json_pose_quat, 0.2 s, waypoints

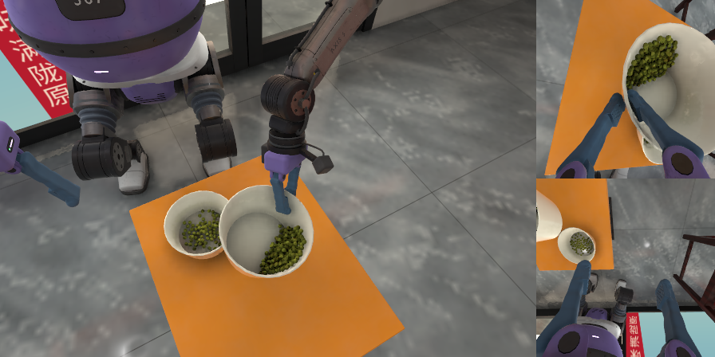R 562 -69 773, 0 0 -100, 0 -100 0, 100. L 528 294 573, 47 -8 -88, 64 -66 40, 5. Camera 834 185 1159, -53 12 -84, 21 98 1
{"right": {"position": [0.562, -0.069, 0.773], "rotation": [0.000, 1.000, 0.000, 0.000], "gripper": 0.100}, "left": {"position": [0.528, 0.294, 0.573], "rotation": [0.135, 0.887, 0.391, 0.207], "gripper": 0.005}}

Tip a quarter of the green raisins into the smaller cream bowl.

{"right": {"position": [0.562, -0.069, 0.774]}, "left": {"position": [0.558, 0.331, 0.557], "rotation": [0.120, 0.879, 0.388, 0.249], "gripper": 0.000}}
